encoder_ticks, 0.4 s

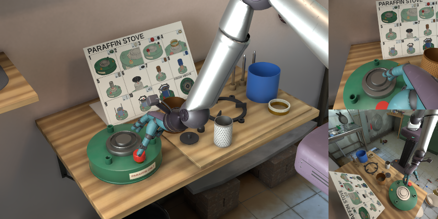R joints -38 55 5 103 36 -35 35, 535 368 143, 24 59 -77, 92 -38 0, 96, tips 15 -13 123, 24 106 124, 6 107 125, -10 40 66, -21 40 59. Torso joints 804. Base. Camera -318 747 868, 73 -40 -56, -51 -86 -4
1621,2679,2100,3218,2457,1653,2441,96,15,-13,123,24,106,124,6,107,125,-10,40,66,-21,40,59,804,0,0,2048

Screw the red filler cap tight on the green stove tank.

1740,2681,2160,3202,2175,1738,2441,65,15,11,124,24,88,126,6,88,125,-10,40,65,-21,40,59,804,0,0,2048
